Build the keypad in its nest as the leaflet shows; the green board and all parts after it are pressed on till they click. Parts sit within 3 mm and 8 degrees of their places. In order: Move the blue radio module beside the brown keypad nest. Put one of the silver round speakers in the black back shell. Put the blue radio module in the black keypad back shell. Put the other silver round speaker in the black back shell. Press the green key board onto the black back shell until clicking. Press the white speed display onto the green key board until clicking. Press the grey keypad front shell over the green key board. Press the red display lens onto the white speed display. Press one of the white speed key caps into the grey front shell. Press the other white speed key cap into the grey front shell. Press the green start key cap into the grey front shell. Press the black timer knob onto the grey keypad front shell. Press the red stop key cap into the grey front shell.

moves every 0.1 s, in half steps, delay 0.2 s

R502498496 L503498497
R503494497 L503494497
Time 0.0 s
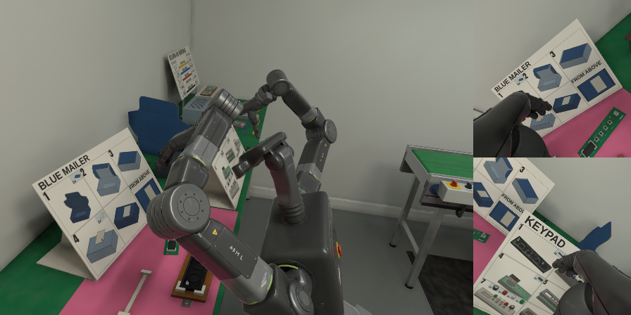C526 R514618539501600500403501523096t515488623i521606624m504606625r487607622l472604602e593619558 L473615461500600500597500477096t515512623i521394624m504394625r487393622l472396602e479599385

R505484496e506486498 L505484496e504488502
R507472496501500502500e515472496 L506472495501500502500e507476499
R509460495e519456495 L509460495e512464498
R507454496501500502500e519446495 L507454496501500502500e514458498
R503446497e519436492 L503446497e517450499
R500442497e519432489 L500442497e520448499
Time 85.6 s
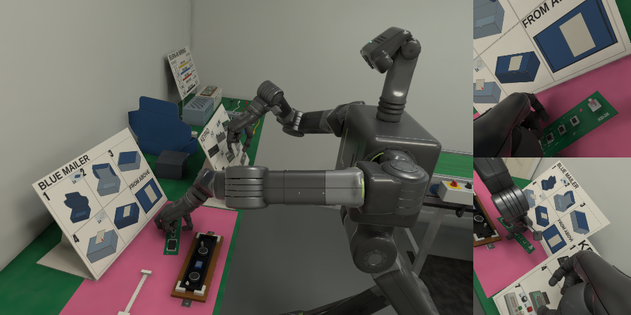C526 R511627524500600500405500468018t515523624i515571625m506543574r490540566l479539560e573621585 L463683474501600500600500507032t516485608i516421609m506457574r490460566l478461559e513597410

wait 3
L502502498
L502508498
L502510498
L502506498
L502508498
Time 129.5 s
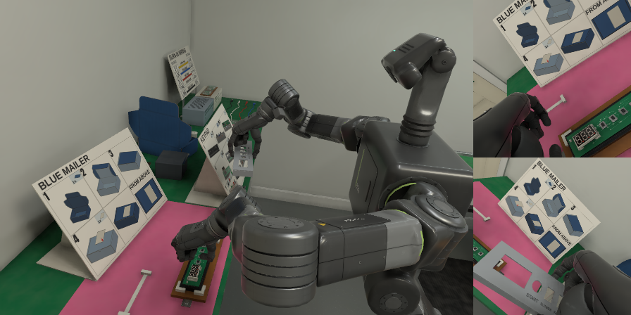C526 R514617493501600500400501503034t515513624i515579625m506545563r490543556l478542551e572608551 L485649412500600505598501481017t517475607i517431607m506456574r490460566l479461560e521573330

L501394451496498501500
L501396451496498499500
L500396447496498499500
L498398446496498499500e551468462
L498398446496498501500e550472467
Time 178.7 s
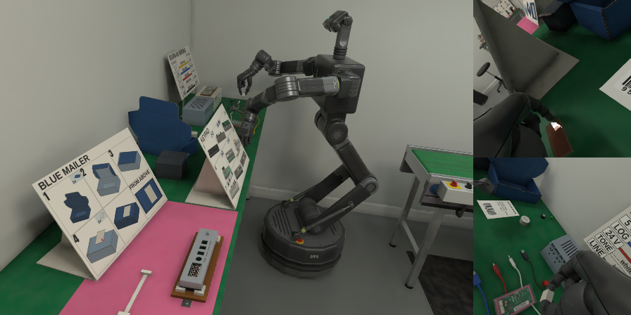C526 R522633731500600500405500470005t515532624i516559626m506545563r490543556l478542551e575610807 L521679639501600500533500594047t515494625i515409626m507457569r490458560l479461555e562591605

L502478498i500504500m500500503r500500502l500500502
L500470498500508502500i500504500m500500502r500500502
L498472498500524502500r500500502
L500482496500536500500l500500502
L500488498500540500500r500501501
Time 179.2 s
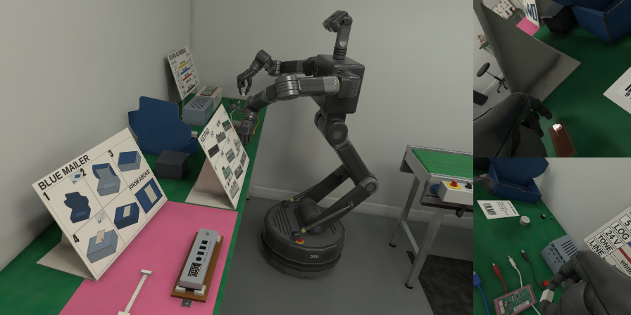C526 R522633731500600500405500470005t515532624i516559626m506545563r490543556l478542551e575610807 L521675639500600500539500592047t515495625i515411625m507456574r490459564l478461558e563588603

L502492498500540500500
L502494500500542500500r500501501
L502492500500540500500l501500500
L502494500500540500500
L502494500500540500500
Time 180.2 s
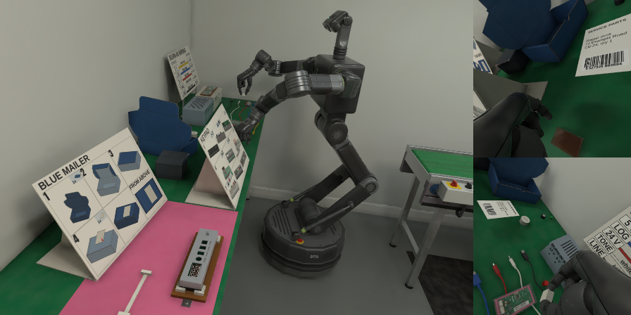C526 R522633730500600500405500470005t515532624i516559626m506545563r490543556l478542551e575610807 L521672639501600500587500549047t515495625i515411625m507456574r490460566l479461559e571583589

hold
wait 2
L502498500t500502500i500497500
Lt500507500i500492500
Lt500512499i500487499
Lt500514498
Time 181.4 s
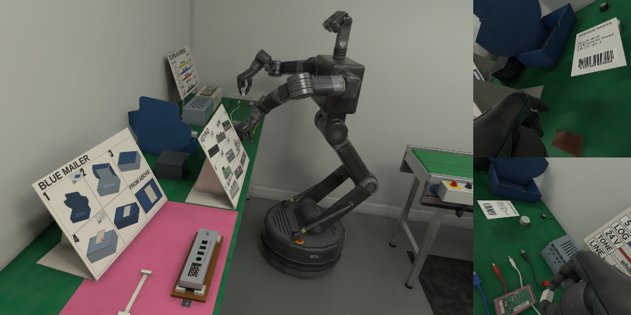C526 R522633730500600500405500470005t515532624i516559626m506545563r490543556l478542551e575610807 L521672639501600500590500544072t515513623i515395623m507456574r490460566l479461559e572583588

Rt503517495 L502502500500512502500t500493502i500508502
L502504500500522502500t500487501i500515502
L504506500500530500500t500485501i500518496
L504506500500534500500t500488497i500513492e522512474
L504508500500536500500t500491492i501511484
L502508498502536500500t500488484i501509487e526520472
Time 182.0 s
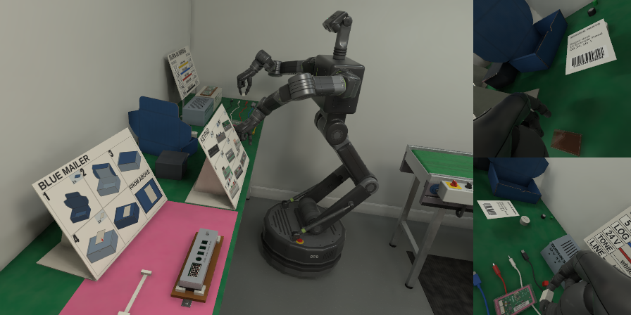C526 R522633730500600500405500470005t516532624i516559626m506545563r490543556l478542551e575610807 L521673639500600500596500529049t515498624i515413623m507456574r490460566l479461559e574584585

L500508498502536500500t501490485i501503492e526518472
L500508498500536500500t500496491i500503497e524520476
L502508500500536502500t499500499i500499500e520514482
L502506500500536502500t499498501i500503499m500500499r500500499l500500499e522512480
L504508498502536500500t500498499i500501500m499500500r501500500l500500501e522516482
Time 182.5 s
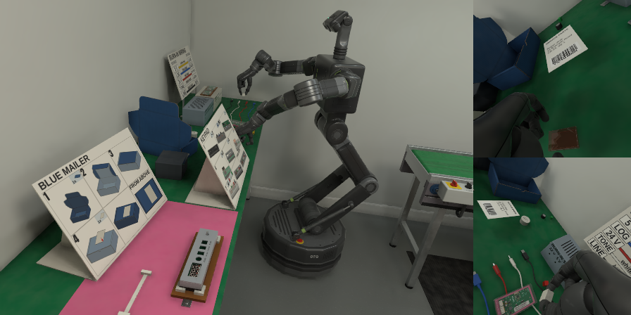C526 R522633730500600500405500470005t516532624i516559626m506545563r490543556l478542551e575610807 L521676639501600499600499498030t516485608i516423608m507456574r490460566l479461559e580588579

L502506498502534500500t500498499i500502499l500501500e522516482
L502504500500528500500t501497499i501504499m500500498r500500498l500500499
Rt501517495i503482493 L502504500500522500500t501495499i501505499m501500497r500500497l501500497e509506493
Lt501501499i500499501m500500501r499500501l500499500
Lt500502499m500500502r500500502
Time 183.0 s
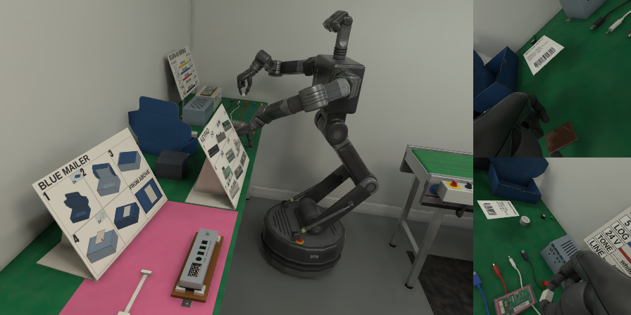C526 R522633730500600500405500470005t516532624i516559626m506545563r490543556l478542551e575610807 L521678639500600500595500469024t516481607i517427607m506456572r490460564l479461558e584590575

Ll500500502
hold
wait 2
L500512504
L498526506
L498532504
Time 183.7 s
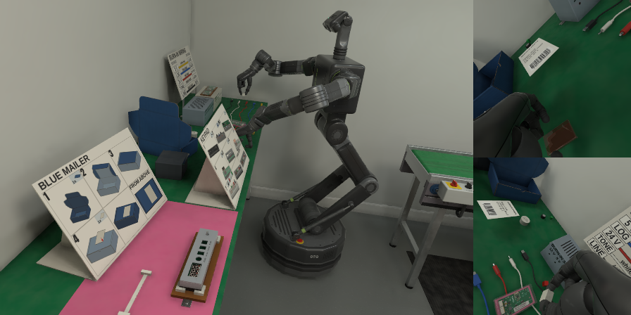C526 R522633730500600500405500470005t516532625i516559626m506545563r490543556l478542551e575610807 L521679639500600500595500467028t516483607i516424608m506456574r490460566l479461560e584591575

L500526500
hold
hold
L504502500
hold
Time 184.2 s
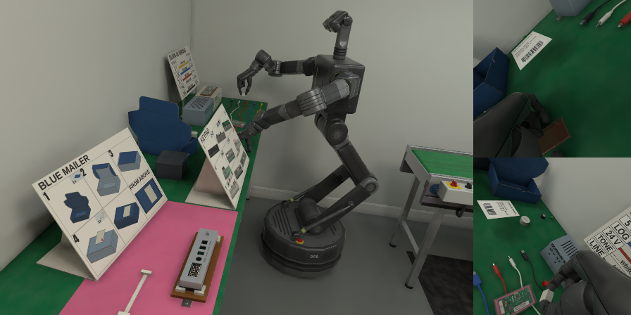C526 R522633730500600500405500470005t516532625i516559626m506545563r490543556l478542551e575610807 L520684640500600500595500467028t516483606i516424607m506456574r490460566l479461560e583595576

Li499499500
Lt501495500i501505500
hold
L502498500
L502490500t500497500i500504501
L502478502i500504501
L502468502t500499500i500505500
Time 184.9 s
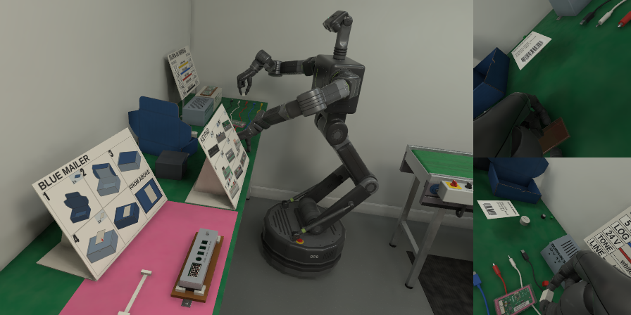C526 R522633730500600500405500470005t516532625i516559626m506545563r490543556l478542551e575610807 L520684640500600500595500467021t517478606i517429607m506456574r490460566l479461560e583594576

L504460502t501497500i501505500
L504456500t501496500i501505500
Rt500517494 L502462500i501505500
L502480500t500496500i500505500
Lt500497500i500505500
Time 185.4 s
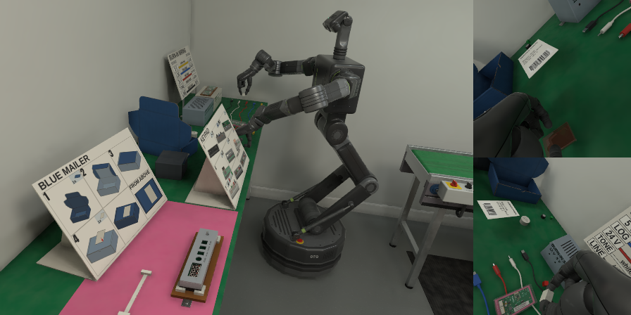C526 R522633730500600500405500470005t516532625i516559626m506545563r490543556l478542551e575610807 L520675640500600500595500467013t517474607i518436608m506456574r490460566l479461560e584589575

Lt500497500i500505500
Lt500496500i500505500
Lt500496500i501505500
Lt500496500i501505500
L500496500t500496500i501505500
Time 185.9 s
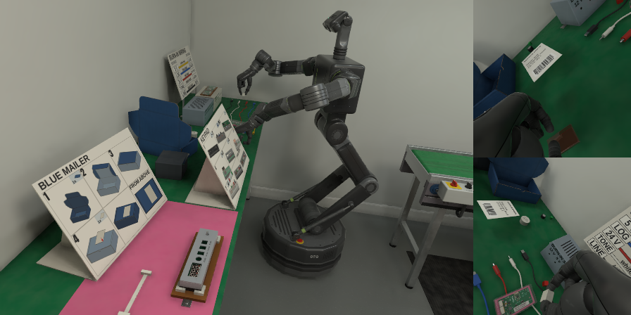C526 R522633730500600500405500470005t515532624i516559626m506545563r490543556l478542551e575610807 L520674640500600500595500467004t517468607i518444608m506456574r490460566l479461560e584589575

L500496502t500496500
L502496502t500496499i500502499
Lt500496499
Lt500496500
Lt500496500
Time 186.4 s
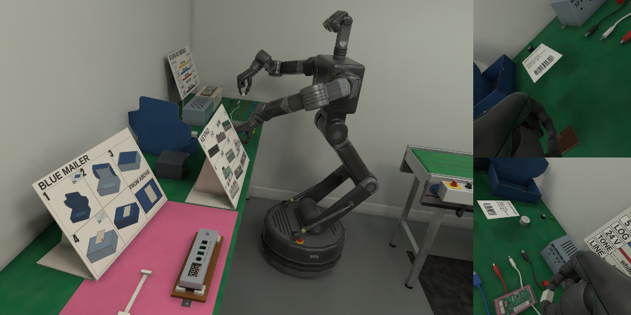C526 R522633730500600500405500470005t515532624i516559626m506545563r490543556l478542551e575610807 L520674640500600500595500467000t517463606i519449608m506456574r490460566l479461560e584589575

Rt502517495 Lt500496500
Lt500501504i499496505
Lt500512512i496479516
Lt497535518i495459517
Lt500543513i497456509
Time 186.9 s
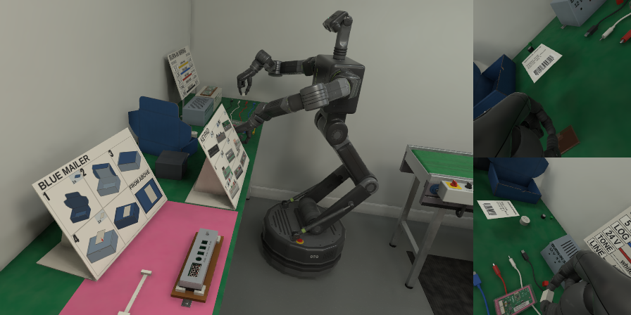C526 R522633730500600500405500470005t515532624i516559626m506545563r490543556l478542551e575610807 L520674640500600500595500467000t517463612i518442616m506456574r490460566l479461560e584589575

Lt499537504
Lt500521498i501488498
Lt499510497i501493498
Lt499504499
hold
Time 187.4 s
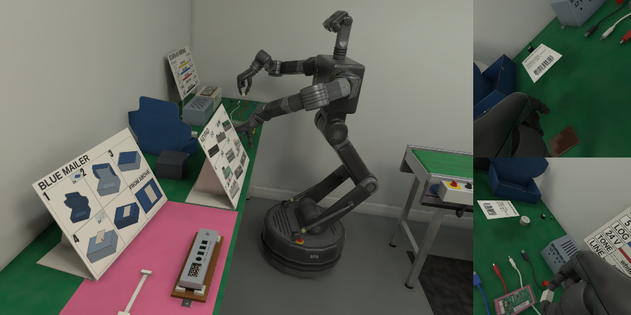C526 R522633730500600500405500470005t515532624i516559626m506545563r490543556l478542551e575610807 L520674640500600500595500467069t515511624i515397624m506456574r490460566l479461560e584589575

Lt500493501i500507501
Rt503517494 L502500498t500487501i500514502
L502502496t500485501i500517502
L502502494t500487500i500515500
Lt500487500i500512500
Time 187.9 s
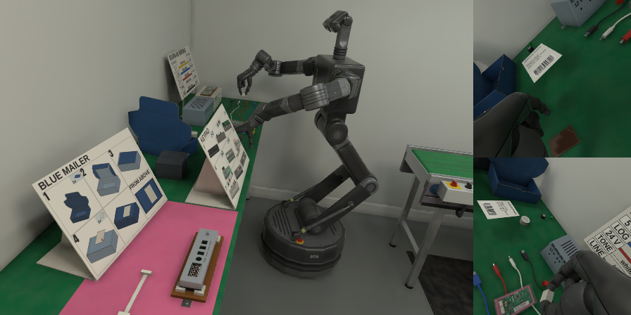C526 R522633730500600500405500470005t516532624i516559626m506545563r490543556l478542551e575610807 L520674640500600500595500467053t515500624i515408625m506456574r490460566l479461560e584589575

Lt500487500i500511500
Lt500495500i500503500
Lt499500500i500501500
Lt500498500i500503500
L502506500
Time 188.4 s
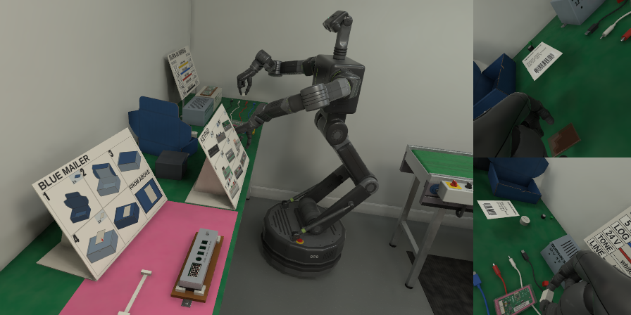C526 R522633730500600500405500470005t516532624i516559626m506545563r490543556l478542551e575610807 L520675639500600500595500467034t515487624i515420625m506456574r490460566l479461560e584589575

L500514498t501496500
L502520498t500497500i500503500
L502520498t500499500i499500500
L502512498t500499500i500499500
Li500499500
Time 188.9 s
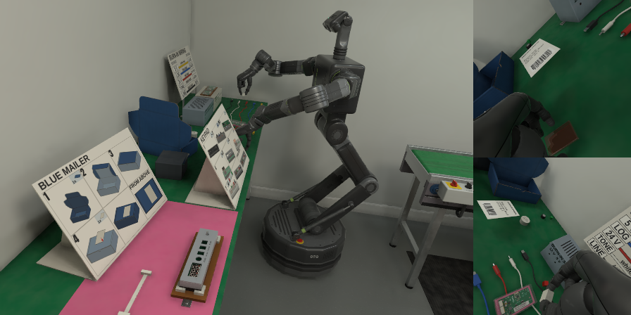C526 R522633730500600500405500470005t516532624i516559626m506545563r490543556l478542551e575610807 L520678639500600500594500467028t515483624i515425625m506456574r490460566l479461560e584591575

hold
hold
L502500504502498504500
L502500506502498506500
L503502506
L504506504
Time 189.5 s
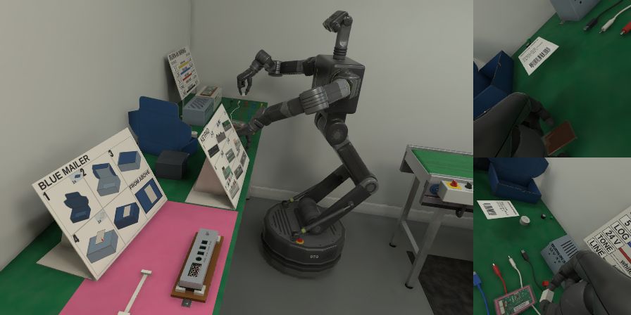C526 R522633730500600500405500470005t516532624i516559626m506545563r490543556l478542551e575610807 L520679639498600501595502468028t514483624i515424625m506456574r490460566l479461560e584593575

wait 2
L502506500t503498500
hold
Lt504498500
Lt503494500i500506500
L502504502t502489500i500510500
L502502502t502495500i500503500r500500499
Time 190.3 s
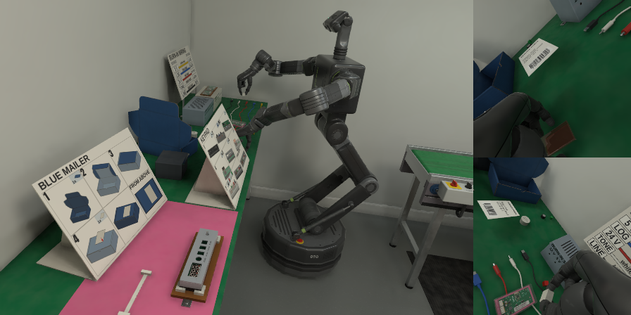C526 R522633730500600500405500470005t516532624i516559626m506545563r490543556l478542551e575610807 L520679640498600500595502468028t513483624i515425625m506456574r490460566l479461560e584593575

Lt502489499i500506499m500500497r500500497l500500498
L500500500t502490498i501507498l500500497
Lm500500497r500500497l501500497
Lt501493499m500500497r500500497l501500497
Lm500500497r500500497
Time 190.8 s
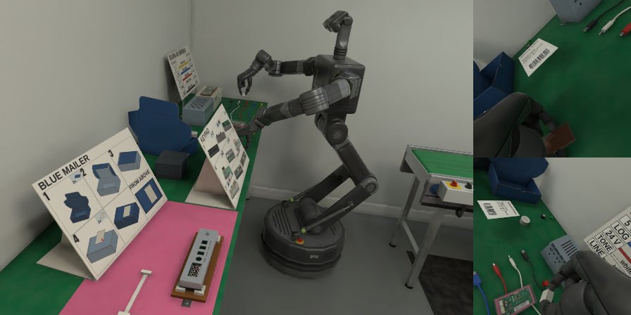C526 R522633730500600500405500470005t516532624i516559626m506545563r490543556l478542551e575610807 L520679640498600501595502468017t515476624i516433625m506456571r490460563l479461557e584593575

L502500500m500500497r500500497l500500498
Li500506499m500500497r500500497l500500498
hold
Lm500500497r500499498l500499498
hold
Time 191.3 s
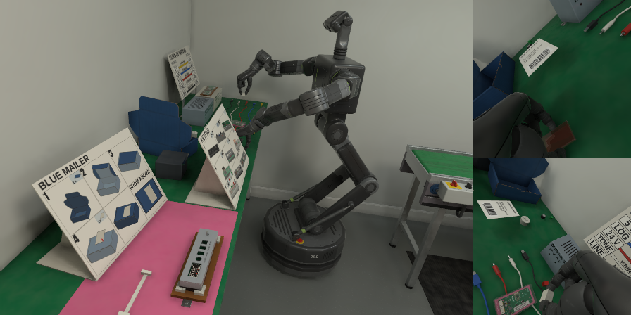C526 R522633730500600500405500470005t516532624i516559626m506545563r490543556l478542551e575610807 L520679640498600501595502468017t515476624i515433625m506456567r491460559l479461554e585593575

L502502500
Lt500493499i501507499m500499499r499499499l500499499
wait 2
L502494500i501507498r500498499
L502490500
L502486500
L502482500
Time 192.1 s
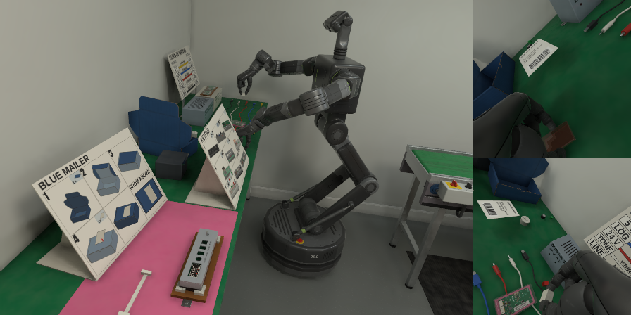C526 R522633730500600500405500470005t516532624i516559626m506545563r490543556l478542551e575610807 L520679640498600501595502468017t514476624i515433625m506455564r490458557l479459552e585593574

L502478500
L500478500
L502486500
L502494500
hold
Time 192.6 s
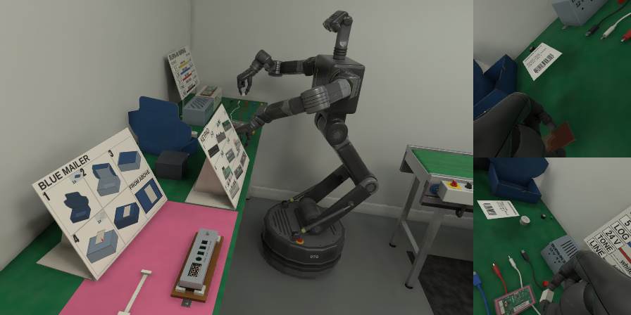C526 R522633730500600500405500470005t516532624i516559626m506545563r490543556l478542551e575610807 L520674640498600501595503468017t514476624i515433625m506455564r490457556l479459552e585591574

hold
Rt501517495 L502508502
L502518502
L502522502
L500516500
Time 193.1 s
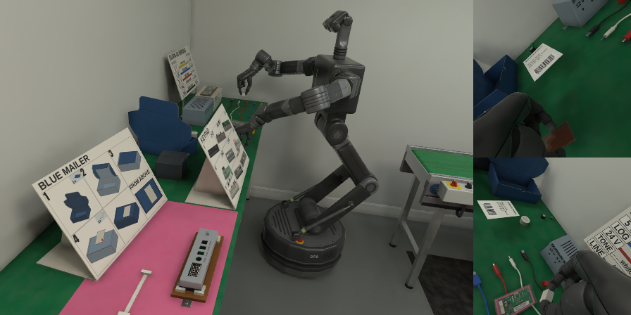C526 R522633730500600500405500470005t515532624i516559626m506545563r490543556l478542551e575610807 L520676640498600501595502468017t514476624i515433625m506455564r490457556l479459552e585592574

L500508500
L502504500
hold
hold
Lt500496499i500503499
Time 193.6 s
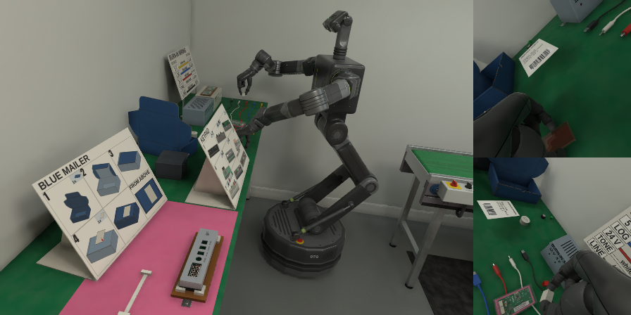C526 R522633730500600500405500470005t515532624i516559626m506545563r490543556l478542551e575610807 L520679640498600501595503468017t514476624i515433625m506455564r490457556l479459552e585594575

Lt501500500i500501500
Lt500501500i500499500
Lt500502500i500499500
Lt500503500i500498500
Lt500504500i500498500
Lt500507500i500494500m500501504r500501502l500501502
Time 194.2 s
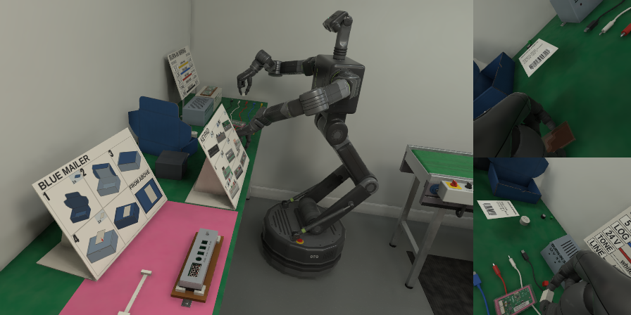C526 R522633730500600500405500470005t515532624i516559626m506545563r490543556l478542551e575610807 L520679640498600501595502468020t514478624i515430625m506455564r490457556l479459552e585594575

Lt501507500m500501507r500503504l500502505
Lt501507500m500501507r500502506
Li500498500m500500506r500501503
L502494500t501503501r500500502l501500502
L502488500r500500502
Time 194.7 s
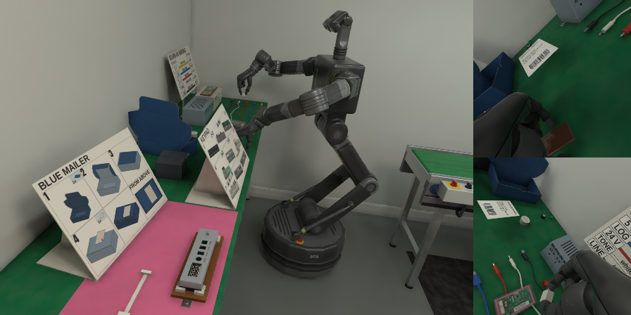C526 R522633730500600500405500470005t515532624i516559626m506545563r490543556l478542551e575610807 L520679640498600501595502468030t515485624i515424625m506456573r490459562l478461556e585594575

L502484500t500499500m500500501l500500502
L502482500t500497500r500500502l500500502
L502484500t500496500r500500502
Lr500500502
hold
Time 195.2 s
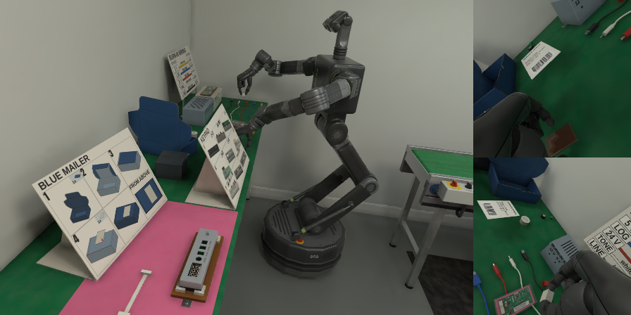C526 R522633730500600500405500470005t515532624i516559626m506545563r490543556l478542551e575610807 L520676640498600501595503468029t515484624i515424625m506456574r490460564l479461559e585592574

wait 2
Lt500503500i500495501
Lt499512501i499486501
Lt500522500i500477500
Lt500522499i500478498
Lt500519497i501485497
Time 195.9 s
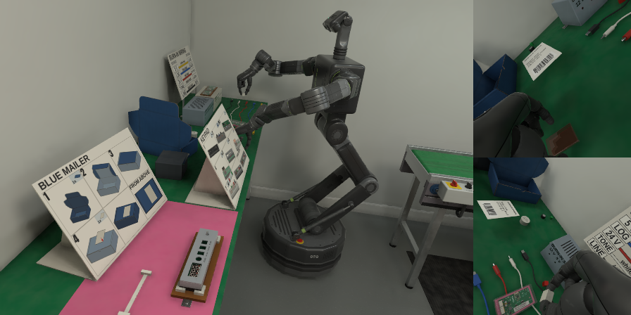C526 R522633730500600500405500470005t515532624i516559626m506545563r490543556l478542551e575610807 L520676640498600501595502468039t515489625i514414626m506456574r490460566l479461559e585592574

hold
hold
Lt500502500
hold
hold
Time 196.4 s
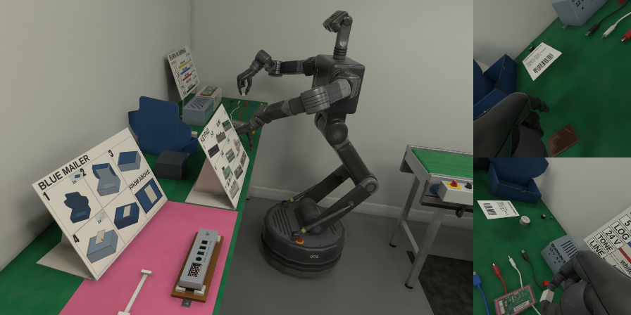C526 R522633730500600500405500470005t515532624i516559626m506545563r490543556l478542551e575610807 L520676640498600501595502468072t515513623i515395623m506456574r490460566l479461559e585592574

hold
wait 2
L500496498500498498500t500494501i500503501
L498496496498498496500t500489502i500513502
Lt500485501i500518497
L500498498t500487497i500515494
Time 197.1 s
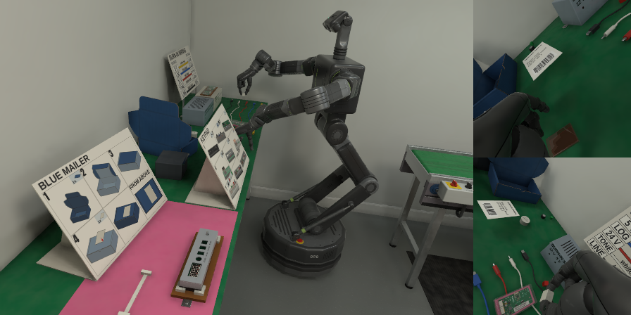C526 R522633730500600500405500470005t515532624i516559626m506545563r490543556l478542551e575610807 L520676639499600500595501469064t515507624i515399625m506456574r490460566l479461559e585591574

Lt500490492i500511487
Lt500489485i501511486
Lt501491486i501510490
L502500500t501490489i500503495
L502512500t500495495i500502499
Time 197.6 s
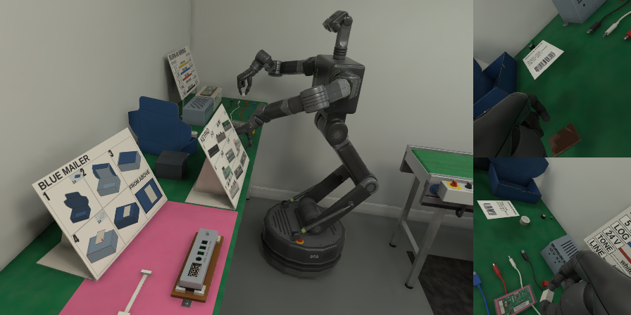C526 R522633730500600500405500470005t515532624i516559626m506545563r490543556l478542551e575610807 L520676639500600500595500469032t516487611i516424609m506456574r490460566l479461559e584591575

L500526502t500497498
L500536502t500499500
L500534500t500496500i500504499m500500498r500500498l500500499
L504520500t500499500i500501500m499500500r500500501l500500501
Lt500498499i500503499m500500499r500500499l500500499
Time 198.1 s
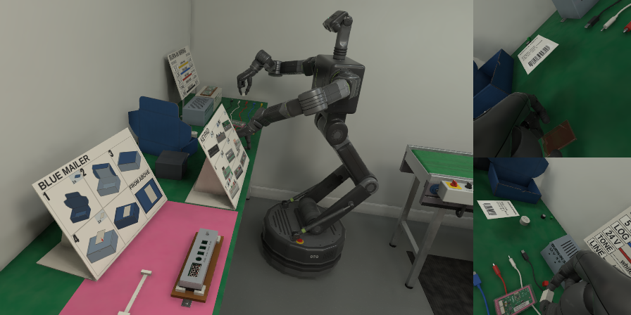C526 R522633730500600500405500470005t515532624i516559626m506545563r490543556l478542551e575610807 L519682639500600500595500469024t516480607i516426608m506456574r490460565l479461559e583595576

L502498502t501501500i500499500m500500501r500500501l500500501
Lm500500501
hold
L502500500
L504502500
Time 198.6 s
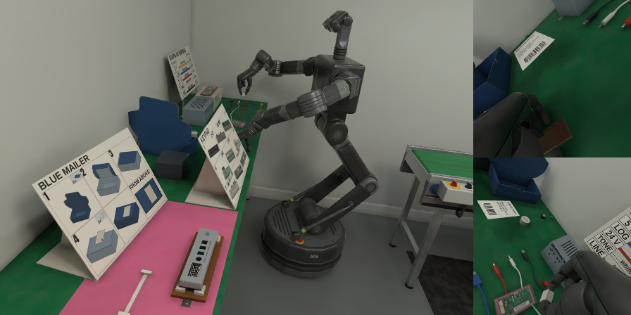C526 R522633730500600500405500470005t515532624i516559626m506545563r490543556l478542551e575610807 L519683639500600500595500469023t517480606i517427607m506456574r490460566l478461560e583596576

L506504500
L504504500
L504504500
hold
Li500499501
Lt499500500
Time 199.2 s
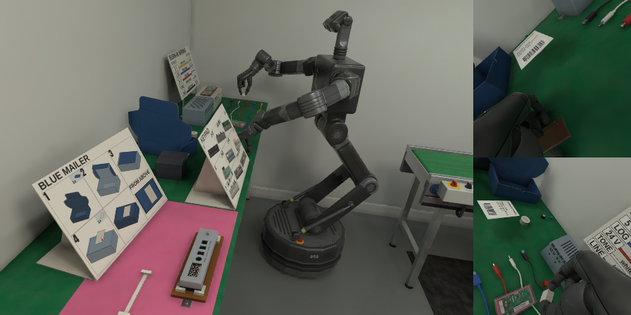C526 R522633730500600500405500470005t515532624i516559626m506545563r490543556l478542551e575610807 L520684639499600500595501469023t516480606i517427607m506456574r490460566l478461560e583596576

hold
Lt500497500i500502501
Lt500496501i500504501
Lt501495501
Lt501496500i501505500
Li501505500
Li500502500
Lt500501500
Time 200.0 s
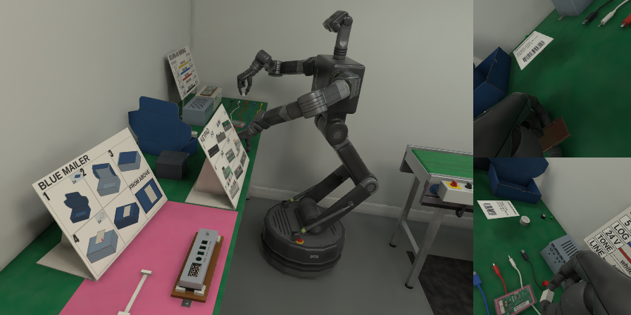C526 R522633730500600500405500470005t515532624i516559626m506545563r490543556l478542551e575610807 L520684640499600500595501469017t517476606i517431607m506456574r490460566l478461560e583596576

Lt500498499i500503499m500500497r500500497l501500498
hold
Lt501496499i501505499m500500497r500500497l501499497
L502496500m500500497r500500497l501500497
L504494500m500500497
L504490500t500496499m500500497r500500497l500500498
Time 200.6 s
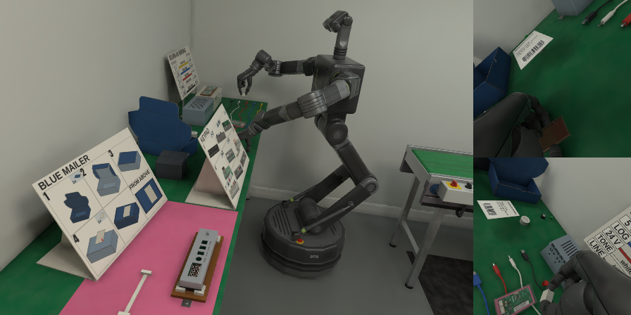C526 R522633730500600500405500470005t515532624i516559626m506545563r490543556l478542551e575610807 L520684640499600500595501469016t517475606i517432607m506456570r490460562l479460557e583596576

L502484500m500500497r500500497l500500498
L500478500
L502478500m500500497r500499497l500499498
L502482500
Rt503517494 Lm500500497l500499498
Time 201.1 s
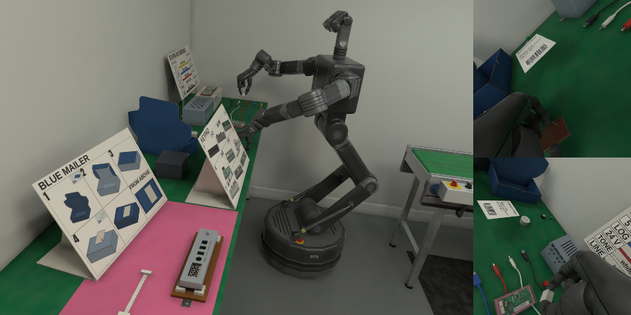C526 R522633730500600500405500470005t515532624i516559626m506545563r490543556l478542551e575610807 L520680640499600500595501469016t517475606i517432608m506456565r490459558l479460553e584594575

hold
Lm500499498r499499499l500499499
hold
L502492500
L498468500
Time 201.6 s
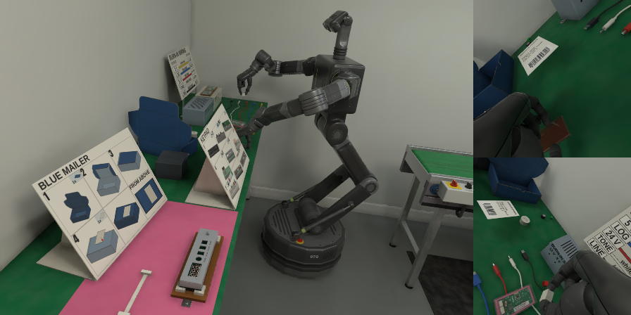C526 R522633730500600500405500470005t516532624i516559626m506545563r490543556l478542551e575610807 L520680640500600500595500469016t517474606i517432608m506455562r490458556l478459551e584594575

L492438499
L488416501
L488408505
L486404503e504442500
L482400499500498500500
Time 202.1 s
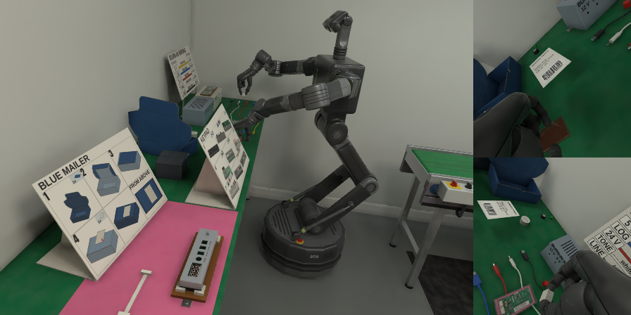C526 R522633730500600500405500470005t516532624i516559626m506545563r490543556l478542551e575610807 L517663640499600500595501469016t517474606i517432608m506455562r490458556l478459551e585586574

L479400492500494500500
Rt501517495 L475402490500492500500
L467402487500490500500
L459402485500488500500
L451402482500486498500
